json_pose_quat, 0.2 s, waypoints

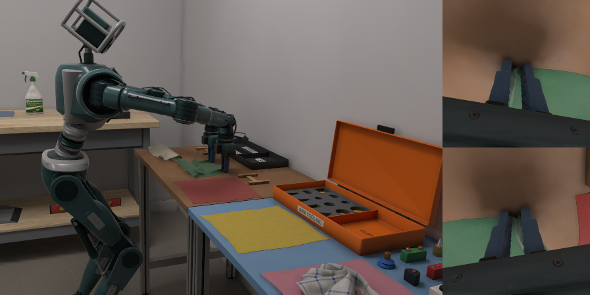R 547 -220 13, 1 0 -100, -1 -100 0, 15. L 550 -55 13, 1 0 -100, -2 -100 0, 14. Base. Camera -182 -1872 526, 38 90 -23, 92 -39 3
{"right": {"position": [0.547, -0.220, 0.013], "rotation": [0.002, -1.000, 0.007, -0.005], "gripper": 0.015}, "left": {"position": [0.550, -0.055, 0.013], "rotation": [0.002, 1.000, -0.009, 0.004], "gripper": 0.014}, "base": [0.000, 0.000, 0.000]}

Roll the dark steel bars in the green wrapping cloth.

{"right": {"position": [0.546, -0.220, 0.008], "rotation": [0.002, -1.000, 0.007, -0.003], "gripper": 0.013}, "left": {"position": [0.550, -0.055, 0.008], "rotation": [0.001, 1.000, -0.009, 0.002], "gripper": 0.012}}
